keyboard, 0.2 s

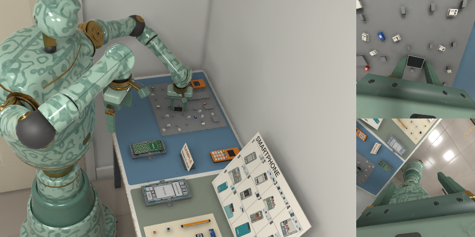R -105 955 998, -1 100 0, -31 0 -95, 110. L 104 1448 1584, 0 100 6, -100 0 4, 46. Base. Camera 1465, 5 69 72, 100 -7 0

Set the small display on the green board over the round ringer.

L> x8
